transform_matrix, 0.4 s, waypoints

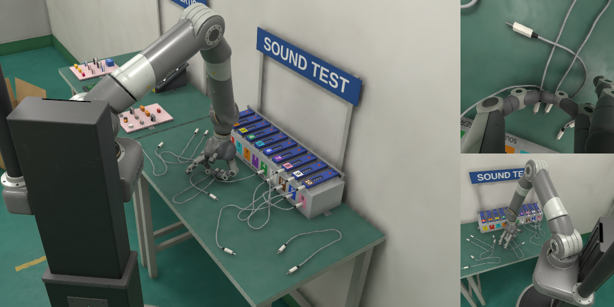R 461 -283 818, 3 8 -100, 30 95 8, 0, tips 0 -7 157, 30 110 168, 0 14 159, -30 109 169. Base. Camera -973 -443 1912, 82 7 -57, 9 -100 1
matrix: -0.954 0.298 0.025 0.461 0.299 0.951 0.077 -0.283 -0.001 0.081 -0.997 0.818; gripper: 0.000; thumb: 0.000 -0.007 0.157; index: 0.030 0.110 0.168; middle: 0.000 0.014 0.159; ring: -0.030 0.109 0.169
base: 0.000 0.000 0.000

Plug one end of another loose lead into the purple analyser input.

matrix: -0.954 0.298 0.024 0.461 0.299 0.951 0.077 -0.283 0.000 0.081 -0.997 0.843; thumb: 0.000 -0.005 0.158; index: 0.030 0.124 0.157; middle: 0.000 0.009 0.160; ring: -0.030 0.124 0.156
